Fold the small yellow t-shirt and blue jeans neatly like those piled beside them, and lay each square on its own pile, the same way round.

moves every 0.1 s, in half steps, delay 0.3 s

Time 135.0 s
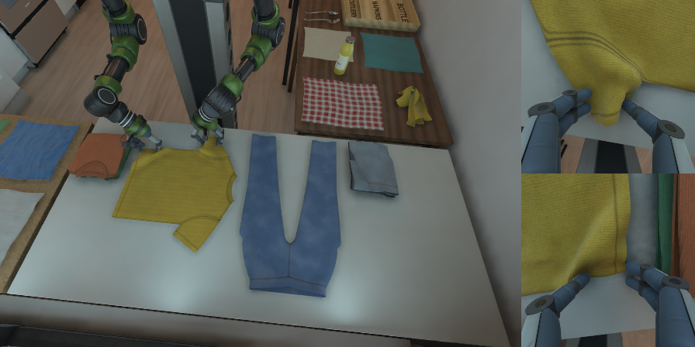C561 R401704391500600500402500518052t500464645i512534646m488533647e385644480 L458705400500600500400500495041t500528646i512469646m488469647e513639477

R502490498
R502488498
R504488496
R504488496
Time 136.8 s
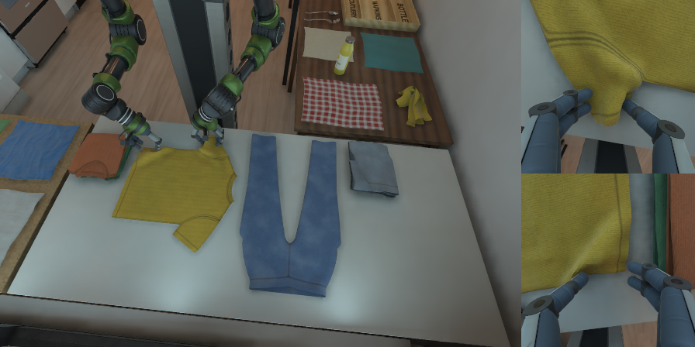C561 R402701390500600500402500518054t500463646i512535647m488535646e385644479 L458705400500600500400500495041t500528646i512470646m488469647e513639477

R515504495500500502500 Lm500502500
R513504495 Li500502501m500502500
R510506497 Lm500502500
R504510498 Lm500502500
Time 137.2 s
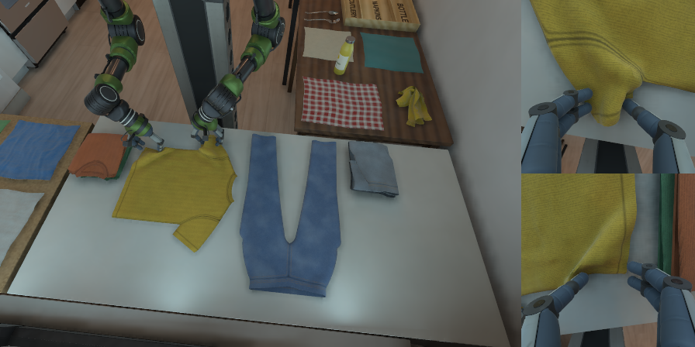C561 R404701389499600500402499518054t500463646i512535647m488535646e384645478 L458705399500600500400500495042t500529646i512470646m488470647e513639477

R502514500 Li500502500m500502500
R500516500
R500516500
R500514500t500503500i500497500m500498500
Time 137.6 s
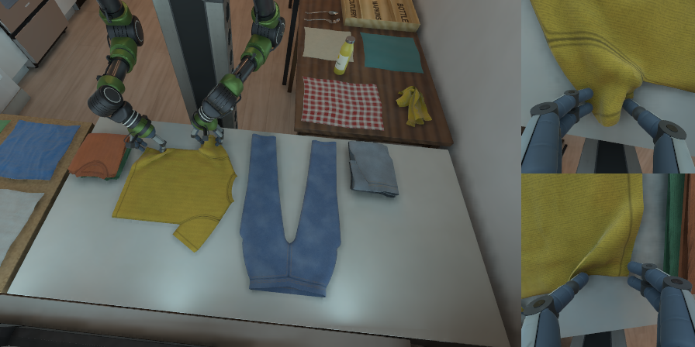C561 R406702388498600500402498518054t500463646i512535647m488535646e383645477 L458705399500600500400500495041t500529646i512471647m488471647e513639477

Rt500506499i500495500m500495500
R502506500t500513498i500490499m500490499
R504506500t500518496i500486498m500487498
Rt500516496i500486497m500487497 Lt500499500
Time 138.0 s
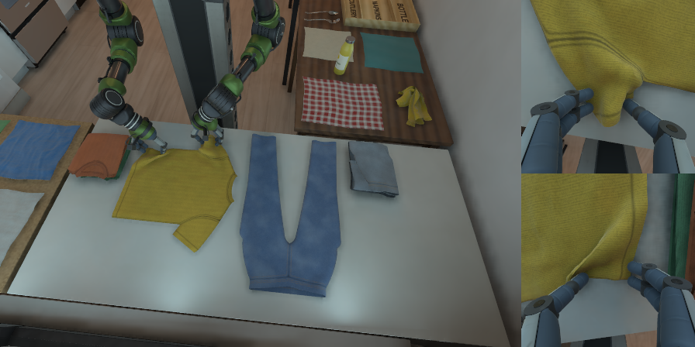C561 R406705388499600500402499518054t500464645i512535646m488535646e383645477 L458705399500600500400500495040t500529646i512472647m488472647e513639477

R504504500t500512497i500488498m500489498 Lt500495498i500504499m500504499
R504502500i500492499m500492499 Lt500490497i500508498m500508498
R504500500t500502501i500496501m500497500 L500504500t500485495i500512497m500512497
R504500500t500499502m500499501 Lt500486496i500511497m500511497
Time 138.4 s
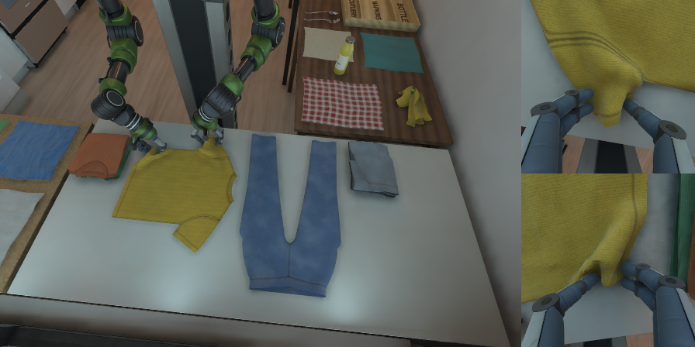C561 R406705388498600500402498518025t500480642i512523645m488522645e383645477 L458705399500600500400500495040t500529646i512472647m488472647e513639477

R504500498t500497503i500501502 Lt500489497i500509498m500509498
R504500498t500499501i500500501 Lt500493499i500507499m500507499
R506502501t500502500i500498500m500498500 Lt500495499i500506499m500506499
Rt500504499i500496500m500497500 Lt500496500i500505500m500505500
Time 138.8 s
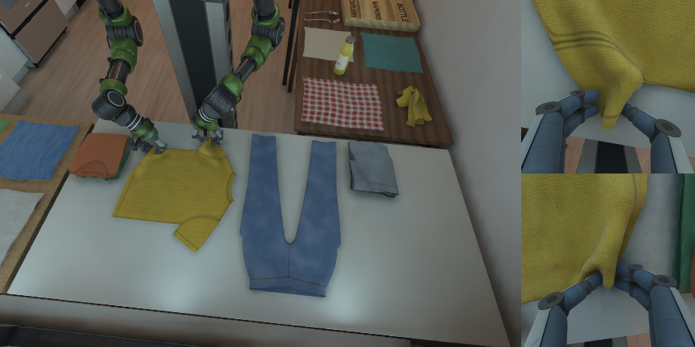C561 R407705388498600500402498518014t500485642i512516644m488516644e382645477 L458705399500600500400500495016t500516641i512482644m488483644e513639477

R504502500t500508497i500493498m500493498 Lt500496500i500504500m500504500
R504502500t500508497i500493498m500493498 Lt500499501i500502501m500501501
Rt500504499i500496499m500495499 Lt500502502i500500501
Rt500499502i500500501m500500501 Lt500503502i500499501m500498501
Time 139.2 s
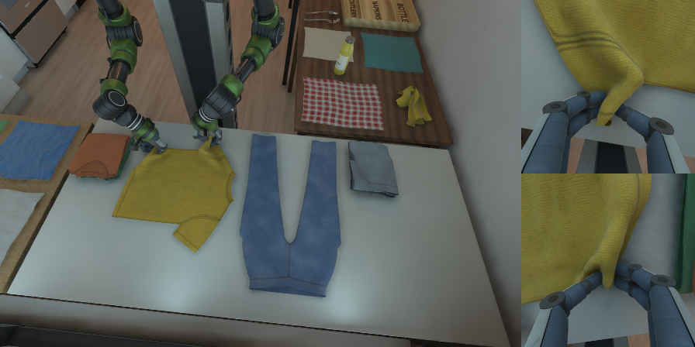C561 R408705388498600500402498518012t500486643i512515644m488515645e382645477 L458706399500600500400500495001t500508640i512489643m488490643e513639477

Rt500496503i500502502m500502502 Lt500504503i500498502m500498502
Rm500503502 Lt500504502m500497502
Rt500497502i500502502 Li500497502
Rt500497502 Lt500502501i500498501
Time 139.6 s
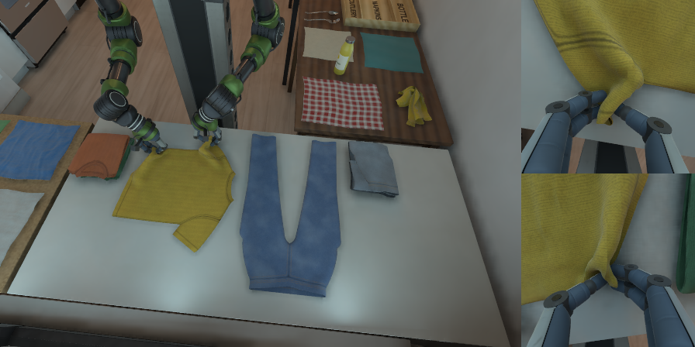C561 R408706388498600500402498518002t500491641i512510643m488510644e382645476 L458705399500600500400500495002t500509642i512490644m488491644e513639477

Rt500497502
Lt500501501i500497501m500498501
hold
R500502500500500502500m500501501
R500502502498500504500t500496502 L500500502498500500500t500501500
R502500502493500507500 L500500502496500500500
R502500502487500511500 L500500502492500501500
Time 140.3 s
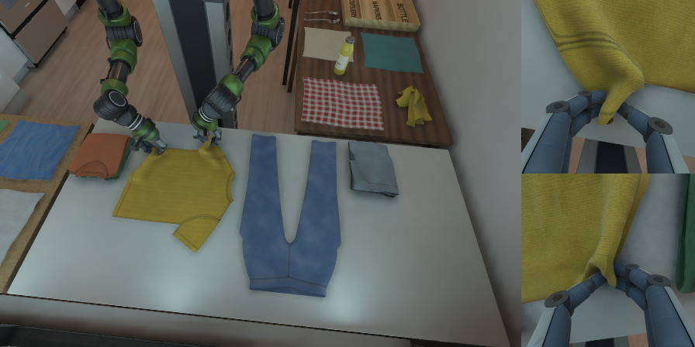C561 R408705388499600500402499518006t500489644i512513646m488512646e382645476 L458705399500600500400500495008t500514645i512489645m488489645e513639477

R502502502481500514500t500497501 L500500502490500501500
R502502504476500520500 L500500502486500503500
R504502504472500523500 L500500502484500502500i500499501
R504504504470500525500 L502498504482500502500
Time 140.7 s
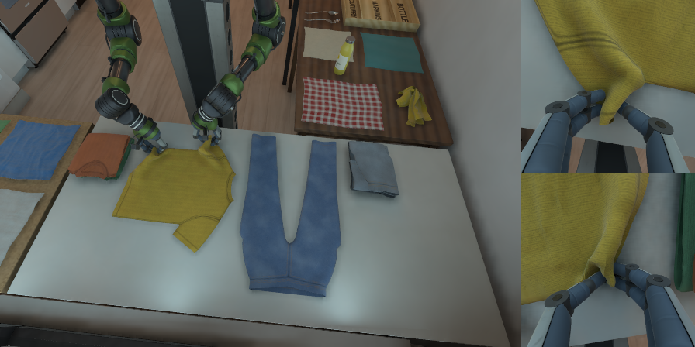C561 R408705388495600497402496518008t500488644i512513646m488513647e381645478 L458705400500600498400500496009t500514645i512487645m488488646e514638478

R502504504467500527500 L500498502480500502500
R502504504465500529500 L500498504478500502500
R502504504465500529500 L500498502478500502500
R502504504465500529500 L500498504478500502500
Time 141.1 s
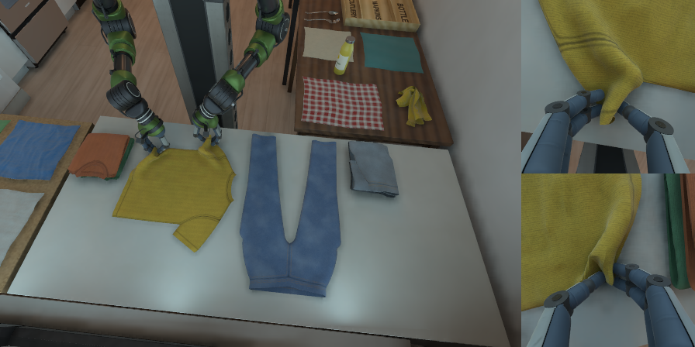C561 R409705388483597482403487520008t500488644i512513646m488513647e375642483 L458705400499599489400498496010t500515645i512486646m488488646e518636481

R502506504467498527500 L500500502480500502500
R502506502467498527500 L500500502482500502500
R502506502472498523500 L500500502484500500500
R502504502474500520500 L500500502484500500500
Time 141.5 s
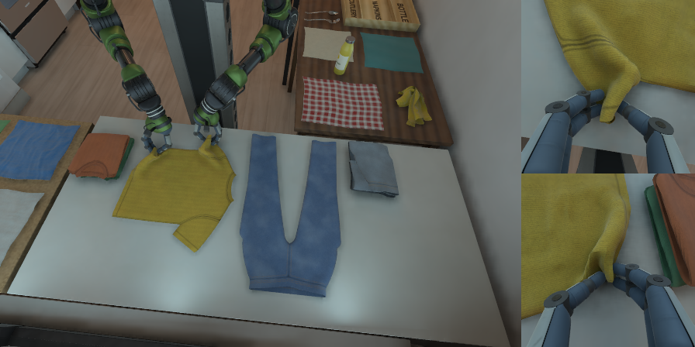C561 R409704389468588465406475524008t500488644i512513646m488513647e363640484 L458704400498597477400497496010t500515645i512486646m488488646e525632483

R502504500478500516500 L500500502488500501500
R502504500485500513500 L500500500490500501500
L500500500
R500502500496500504500
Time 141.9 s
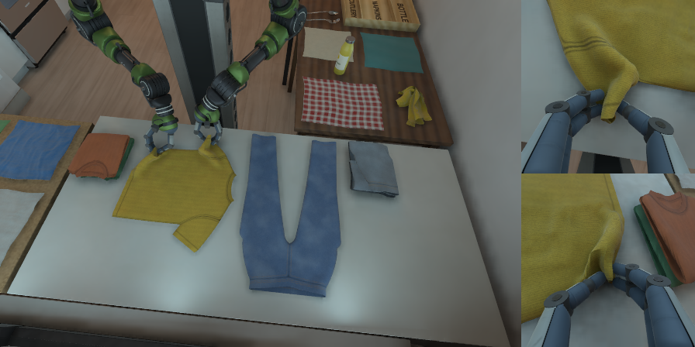C561 R409705389457575450410467528008t500488644i512513646m488513647e355640478 L458704400497594467400496496010t500515645i512486646m488488646e532630482

hold
hold
Rt500501500i500497499m500497499 Lt500497499i500502499m500501500
Rt500506498i500493498m500493498 Lt500494498i500505498m500503499
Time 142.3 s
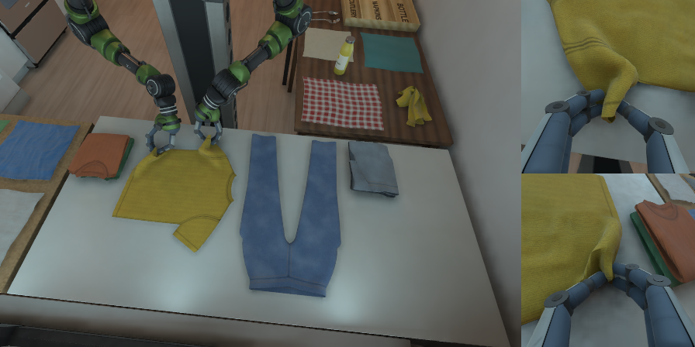C561 R409705389453569446412464531008t500488644i512513646m488513647e353640475 L458704400497593463400495497010t500515645i512486646m488488646e535629481

Rt500511495i500489496m500489495 Lt500494498m500504499
Rt500509496i500492497m500491497
Rt500505498m500494498 Lt500497499m500503499
Rt500506498i500493498m500494498 Li500502500
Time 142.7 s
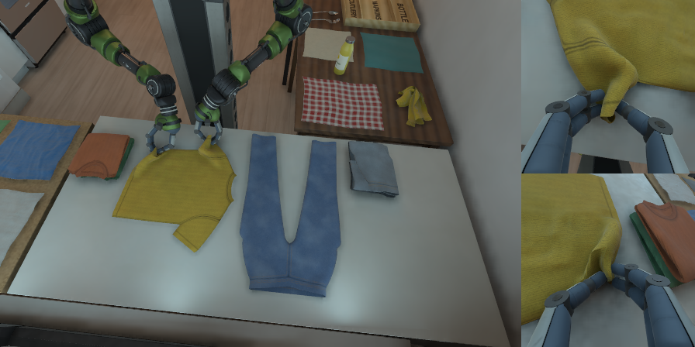C561 R409705389453569445412464531004t500490644i512511645m488511646e353640475 L458704400497593463400495497007t500512644i512488646m488488646e535629481

Rt500508497i500492497m500493497 Lt500497499m500502499
Rt500509496i500491497 Li500503499
Rm500492497 Lt500497499m500503499
Li500503499
Lt500497499i500503499
Lt500496499
Li500504499
Lm500504499
Lt500495498i500505499
Li500505498m500505499
Lt500494497i500506498
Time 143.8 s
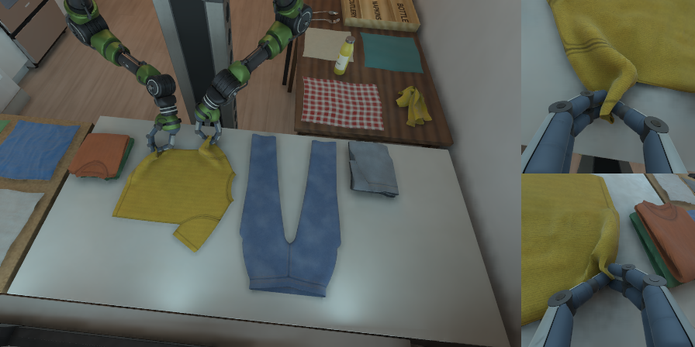C561 R409705389452569445412464531000t500494642i512508645m488507645e353640475 L458704400497593463400495497000t500507643i512491645m488492645e535629481

R498500498504500500500 L500496498504500500500m500505498
R498496498510500499500 L500488496506500499500t500493497m500506498
R498494496514500497500 L499482494510500499500i500506498
R498490496516498496500t500506498i500494498m500495498 L499478492512500499500
R498488496518498496500t500501500i500497499m500498500 L497474488514500499500t500492497
R501486494522498496500 L499472486516500500500i500507497m500506497
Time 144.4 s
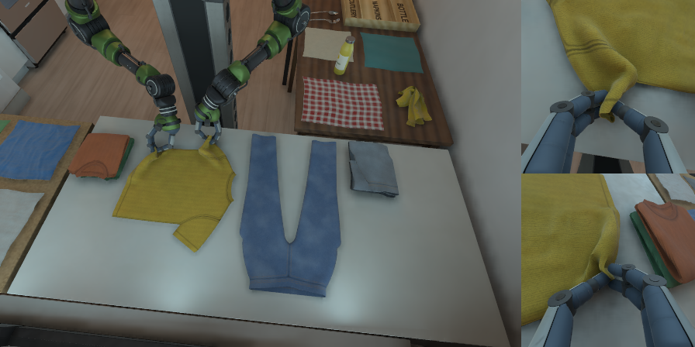C561 R409705389452570447412463530000t500494642i512508645m488507645e354640475 L458704400497593464400495496000t500507643i512492645m488493645e534629482

R501486492525498494500 L498468480518500498500t500491496m500507497
R499484490525498494500 L498468478520500498500i500508497
R497484488527498494500 L497468472520500498500t500491496m500508497
R497484488529498495500 L497468468520500498500
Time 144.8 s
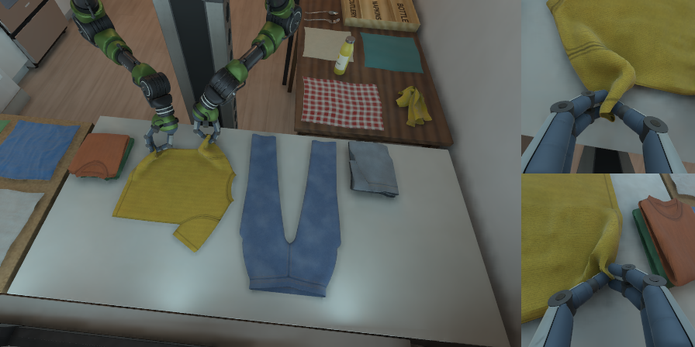C561 R409703388455577456411462524000t500493643i512509646m488507645e358641478 L458699398497596472400496496000t500507643i512492645m488493645e527631484

R497484486531498495500 L497468464522500498500t500490495i500509496
R498484484531498495500 L498468460522500498500
R498484482531498495500 L498470456522500498500t500489495m500509496
R498486482531498495500 L496472453522500498500
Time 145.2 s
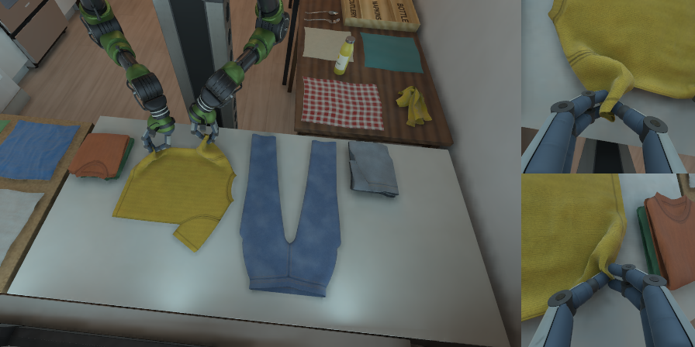C561 R409700387458585468409462517000t500493643i512509646m488507645e365643478 L457694394498599484400498496000t500507643i512492645m488494645e517636481

R496488482533498495500 L497476449524500496500i500510496
R496488482533498493500 L497480449524500496500
R496490480533498493500 L495484447524500498500
R496490480533498493500 L495488447524500498500
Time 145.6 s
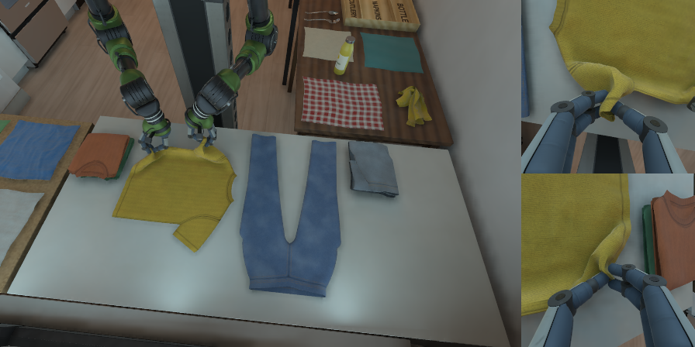C561 R408698384461591483408462509000t500493643i512509646m488507645e373645472 L457689387499600497400499496000t500506643i512493645m488494645e507642470

R496494480533498495500 L497492447524500498500
R496494482533498495500 L497496449524500496500
R496496482533498495500 L497500451522500496500
R496498484533498495500 L496504455522500498500
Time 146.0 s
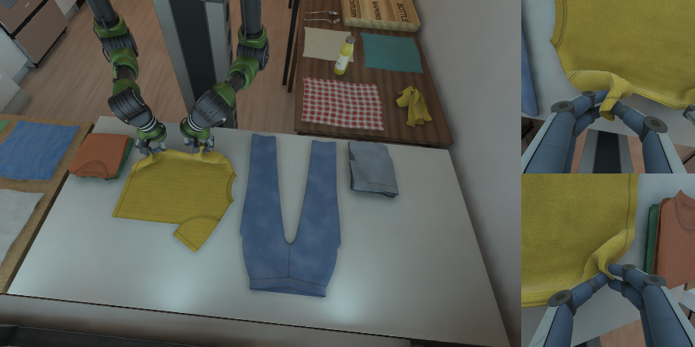C561 R408697381465594500406465501000t500493643i512509646m488507645e380648463 L456686378501599512400501496000t500506643i512493645m488494645e500647455

R497500486531498495500 L496510459520500498500
R497502488531498495500 L497514464520500498500
R497502488529498495500 L497516468520500498500
R497504490527498494500 L499518472520500498500
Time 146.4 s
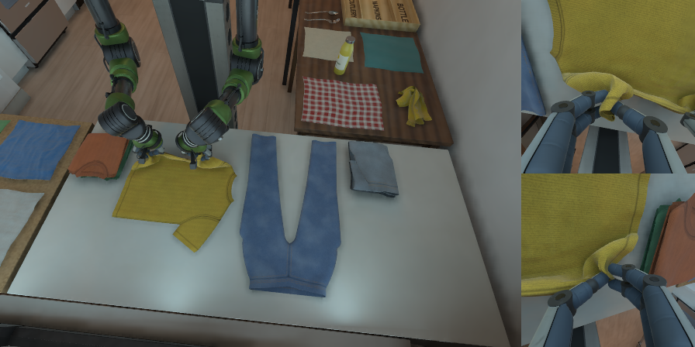C561 R407696378468593518405469493000t500493643i512509646m488506645e385649451 L456687370503597525400504496000t500506643i512493646m488494645e495649440

R499506492525498494500 L498520478518500500500
R501510492523500494500 L498520482516500500500
R501508494516500498500 L497520486516500500500
L499518488514500499500
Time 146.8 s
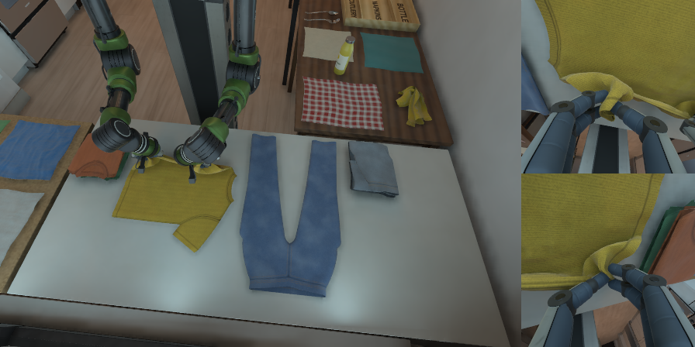C561 R407697376470590531405473488000t500493643i512509646m488506645e387648441 L455689365504593535400505497000t500506643i512493646m488494645e492648429

R500502502 L501512494510500499500
L500506498
hold
hold
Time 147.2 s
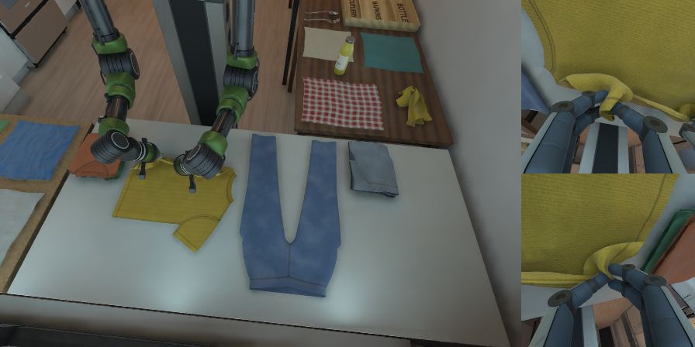C561 R407698375472587541404476485000t500493643i512509645m488506645e388647435 L455693362504589546400506497000t500506643i512493646m488494645e490647422

hold
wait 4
R500500500 L500500500
R500500496 L500502496
R499502490498500500500 L501504490
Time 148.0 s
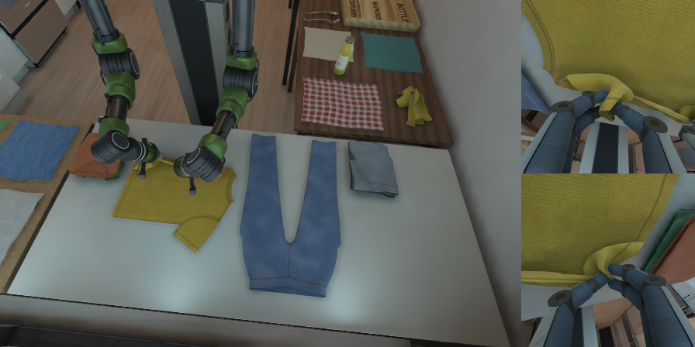C561 R407698375472587541404476485000t500493643i512509645m488506645e388647435 L455693362504588547400506497000t500506643i512493646m488494645e490647420

R499502486496500500500 L501504486
R498504482494500499500 L501506484
R498504480 L501506484
R498504480494500499500 L501506484
R498504482 L501506484
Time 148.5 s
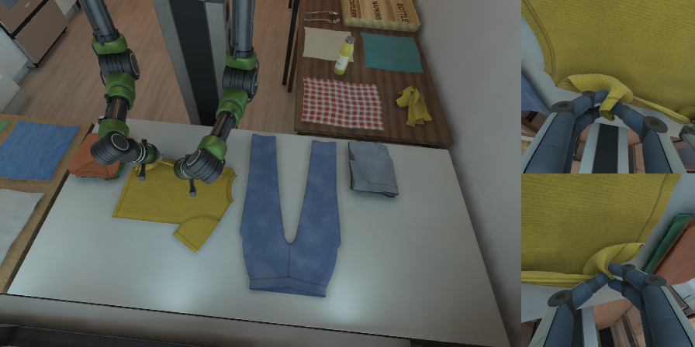C561 R407699374472587540404476485000t500493643i512509645m488506645e388647434 L455694360504588547400506497000t500506643i512493646m488494645e490646419

R499504486496500502500 L501504486
R499502490 L501504490500500500500
R500500496498500500500 Lt500495497i500505497m500504497
Lt500505501i500496500m500495500
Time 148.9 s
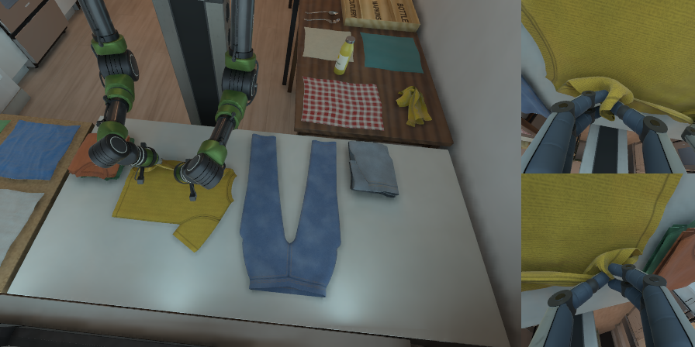C561 R406700370472588538404476486000t500493643i512509645m488506645e389647432 L455695357504588547400506497000t500506643i512493646m488494645e489646416

Lt500512502i500490501m500489501
Lt500513503i500489502m500488502
Lt500510502i500492501
Lt500504501m500496501
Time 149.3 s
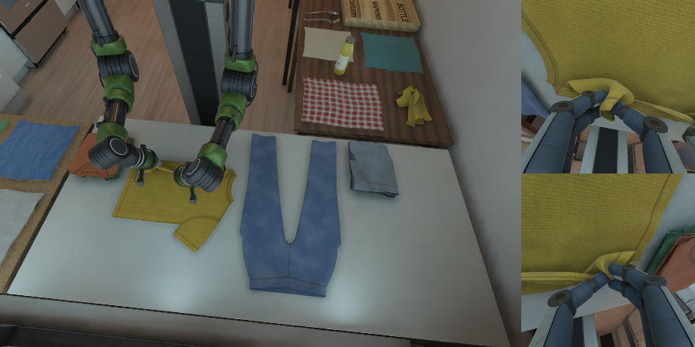C561 R406700369472589537404476486000t500493643i512509645m488506645e389646431 L455696356504588547400506497000t500507643i512492645m488493645e489645415

Lt500501500i500499500m500499500
Lt500504500i500496500m500496500
L500498500t500505500i500495500m500495500
L500498498t500503500i500497500m500497500
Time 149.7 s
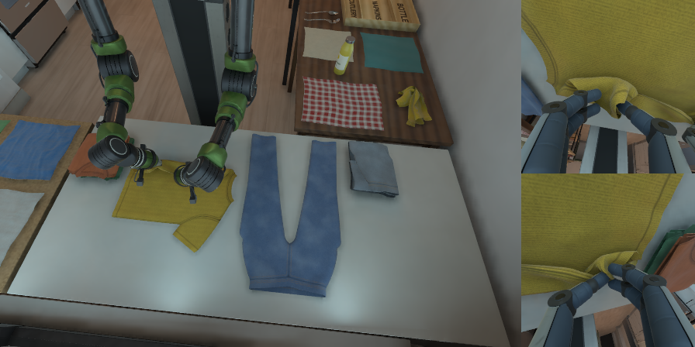C561 R406700369472589537404476486000t500493643i512509645m488506645e389646431 L455696356504588547400506497020t500519646i512482647m488482647e489645415

L500498496t500507500i500493500m500493500
L500500496t500503500i500496500m500496500
L498500496t500508500i500492500m500492500
L498500496
L498498496
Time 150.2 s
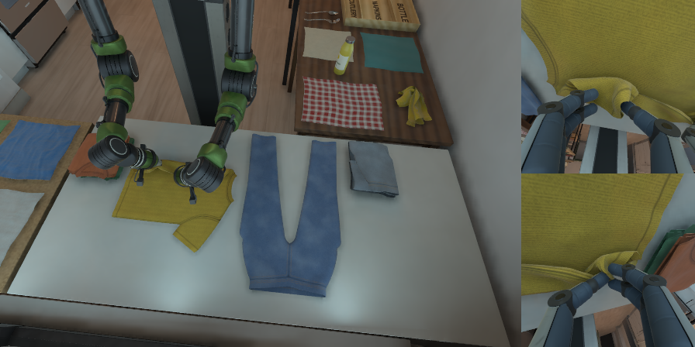C561 R406700369472589537404476486000t500493643i512509645m488506645e389646431 L455696355504588547400506497029t500524646i512477647m488477647e489645414

L500498496
L500494496496500500500
L500488496492500499500
L501478494484498500500
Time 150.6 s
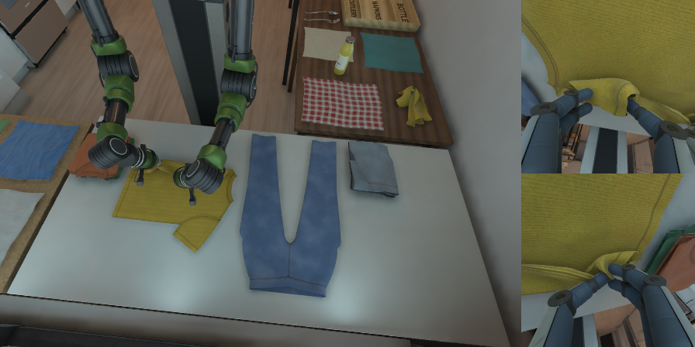C561 R406700369472589537404476486000t500493643i512509645m488506645e389646431 L455696354504588547400506497044t500531646i512470647m488470647e489645413

L499470492480498502500
L499462490474498502500
L499458488472498501500
L501458488470496501500
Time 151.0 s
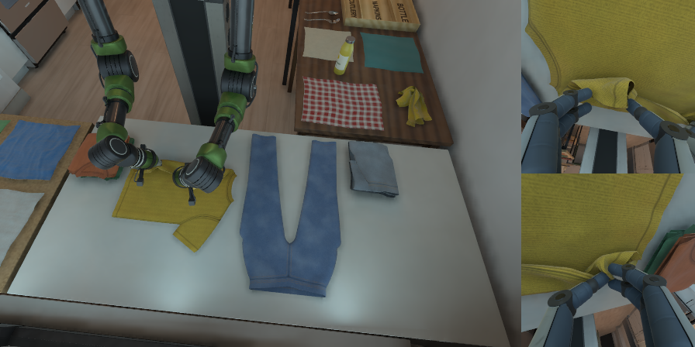C561 R406700369472589537404476486000t500493643i512509645m488506645e389646431 L455695353504590543400507497045t500532646i512469647m488469647e489645414

L501462486472496501500
L501470490478498502500
L499478492484498500500
L500486498
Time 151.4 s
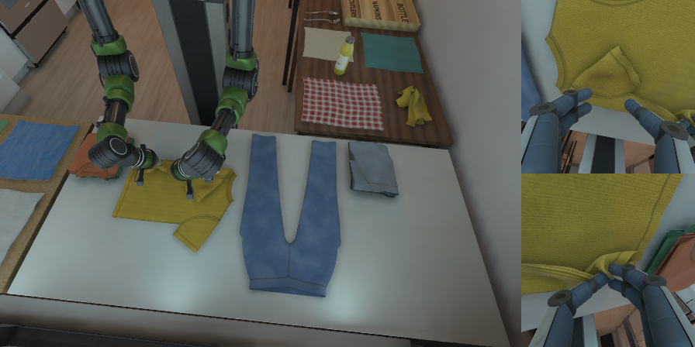C561 R406700369472589537404476486000t500493643i512509645m488506645e389646431 L455688350503596528400505494045t500532646i512469647m488469647e490646419

hold
hold
hold
hold
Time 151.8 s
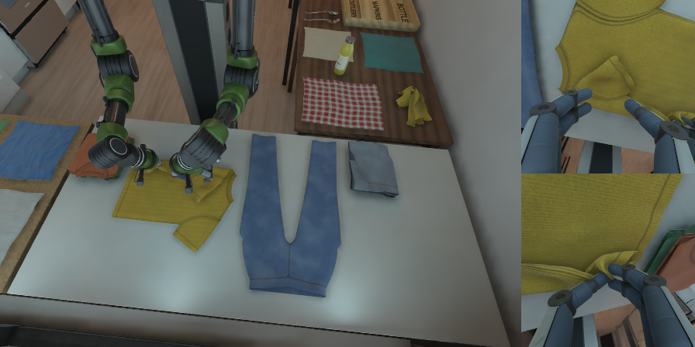C561 R406700369472589537404476486000t500493643i512509645m488506645e389646431 L455684348502598518400503492045t500532646i512469647m488469647e491647422

hold
hold
hold
R500498504 L500498504
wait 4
Rt500501499i500498499m500499499
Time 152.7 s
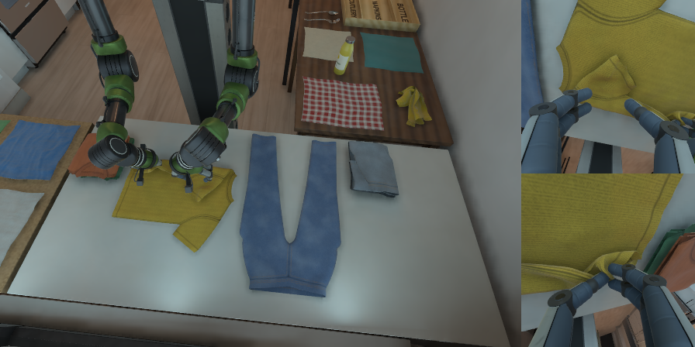C561 R406700369472589537404476486000t500493643i512508645m488506645e389646431 L455684349502598518400503492045t500532646i512469647m488469647e491647422

Rt500496501i500502500m500504500
Rt500490502i500508501m500510501
Rt500489502i500509501m500511501
Ri500508501
Rm500504501
Ri500502500
hold
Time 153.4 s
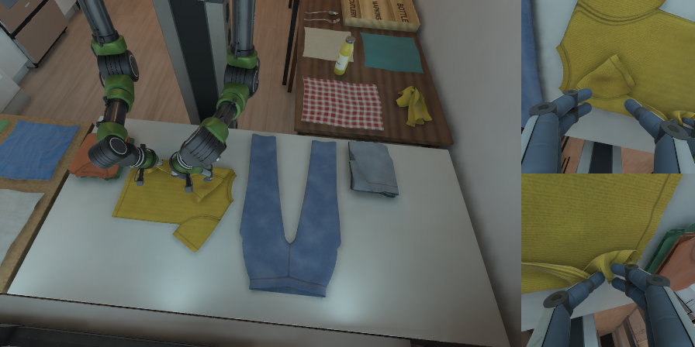C561 R406700369472589537404476486008t500487644i512512646m488512646e389646431 L455684349502598518400503492045t500532646i512469647m488469647e491647422

R498500500t500495500i500505500m500505500
R498500498m500505500
R496500498t500492500i500508500m500508500
R496500498t500493500i500507500m500507500
R496500498t500493500i500507500m500507500
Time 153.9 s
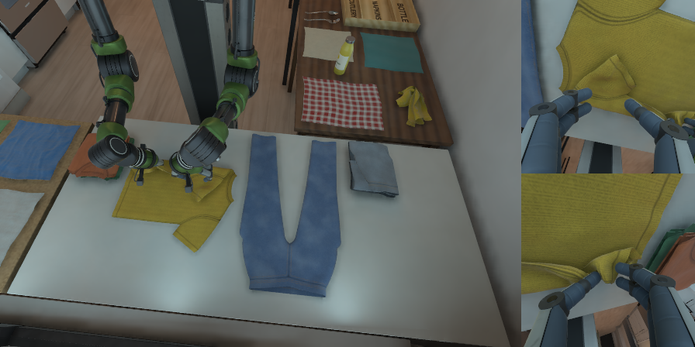C561 R406700369472589537404476486020t500481645i512518646m488518647e389646431 L455684349502598518400503492045t500532646i512469647m488469647e491647422

R496498496t500495500i500505500m500506500
R496498496
R496498496
R496498496
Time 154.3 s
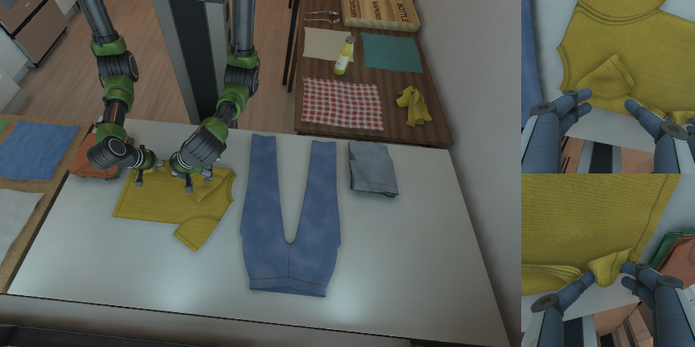C561 R406700368472589536404476486038t500472645i512527647m488527647e389646430 L455684349502598518400503492045t500532646i512469647m488469647e491647422

R496494496496502500500
R497488494492506497500
R495482491488508495500
R493476487485512491500
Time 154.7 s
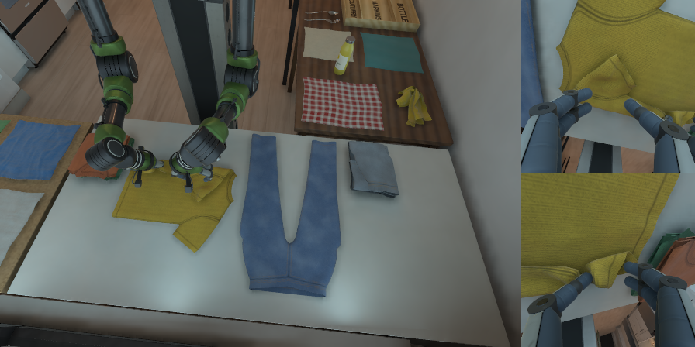C561 R405700367472589537404476486044t500469645i512530647m488531647e389646429 L455684349502598518400503492045t500532646i512469647m488469647e491647422

R492472483481514490500
R490466479477518488500
R490464477475518488500
R490462477475520486500
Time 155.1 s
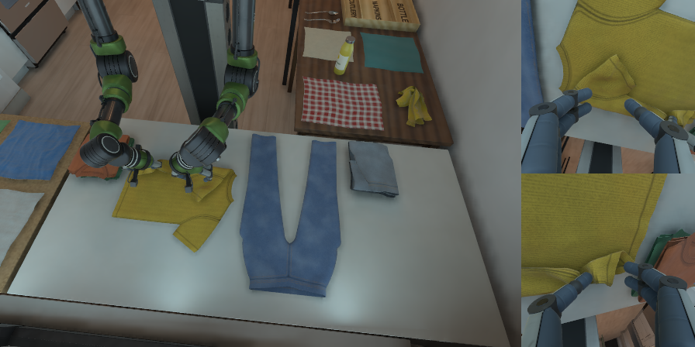C561 R404698365476591533403478491044t500469645i512530647m488531647e388646431 L455684349502598518400503492045t500532646i512469647m488469647e491647422

R490462477473520485500
R488460477475520486500
R488464479475520488500
R490466479477518488500
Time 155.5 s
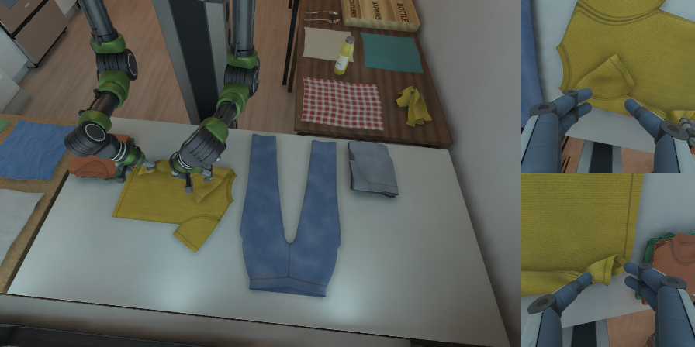C561 R403692361486597522401485504044t500469645i512530647m488531647e386647435 L455684349502598518400503492045t500532646i512469647m488469647e491647422

R492470483479516490500
R495476485485512493500
R497482490488508495500
R497490494492504495500
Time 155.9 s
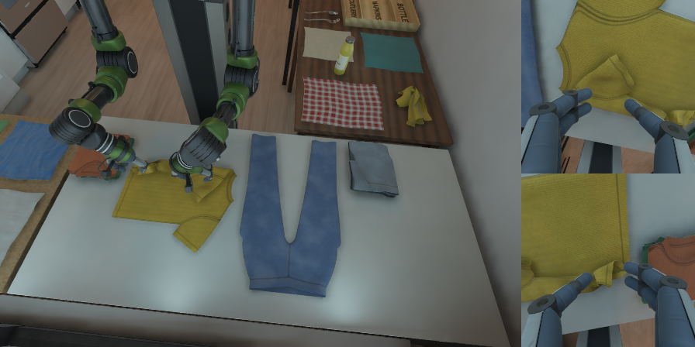C561 R401686357496600508402494517044t500469645i512530647m488531647e385648439 L455684349502598518400503492045t500532646i512469647m488469647e491647422

hold
hold
hold
R501500506498500502500
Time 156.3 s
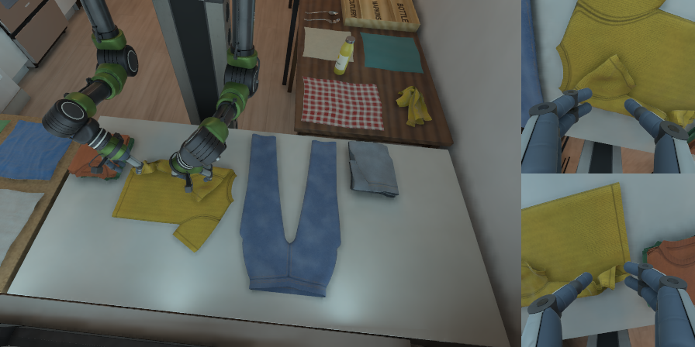C561 R401683354500600501403500523044t500469645i512530647m488531647e385648442 L455684349502598518400503492045t500532646i512469647m488469647e491647422

R503502510494500501500
R506504517490498501500
R508506523484498502500
R509510531478496504500
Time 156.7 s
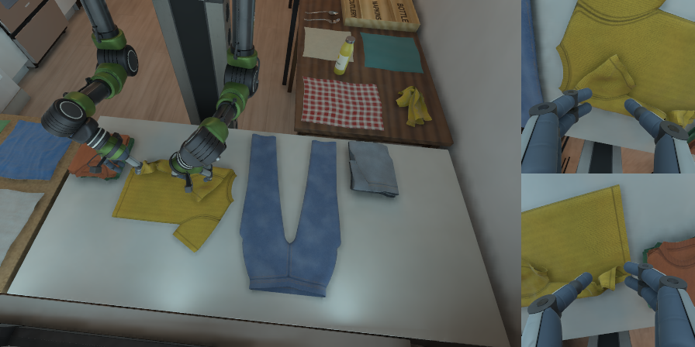C561 R400683354500600500403500523044t500469645i512530647m488531647e385648442 L455684349502598518400503492045t500532646i512469647m488469647e491647422

R511514537474496504500
R510516541472494503500
R512516543469494505500
R512516545467494505500
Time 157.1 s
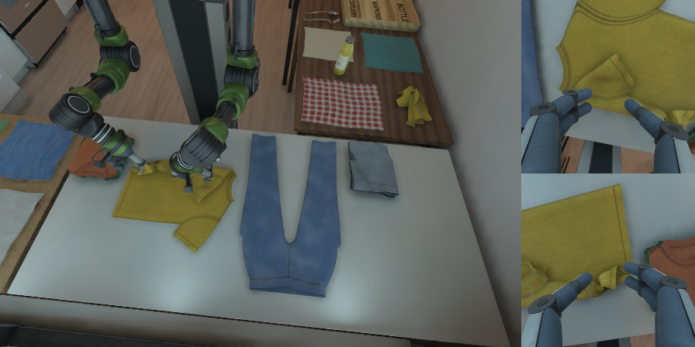C561 R402684357499600492402501522044t500469645i512530647m488531647e385649450 L455684349502598518400503492045t500532646i512469647m488469647e491647422

R512516545467494505500
R512516543469494505500
R512516541472494503500
R511514537474494504500
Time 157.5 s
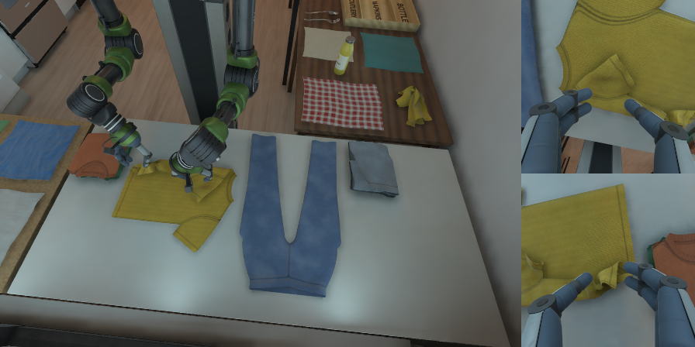C561 R403686363497597477402502519044t500469645i512530647m488531647e384647466 L455684349502598518400503492045t500532646i512469647m488469647e491647422

R509512533478494502500
R506508525482496502500
R504506516488498503500
R501508506492500501500
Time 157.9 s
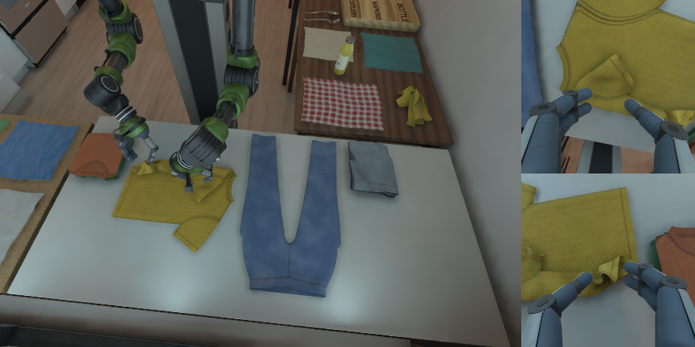C561 R405689370496591458401502515044t500469645i512530647m488531647e382644481 L455684349502598518400503492045t500532646i512469647m488469647e491647422

R500514498
R501522490
R500528484
R500534482
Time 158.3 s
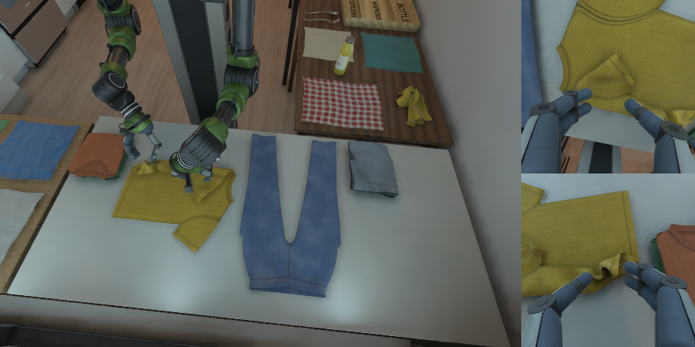C561 R406690373495587451401502513044t500469645i512530647m488531647e380641488 L455684349502598518400503492045t500532646i512469647m488469647e491647422

R498534482
R500528484
R499522490
hold
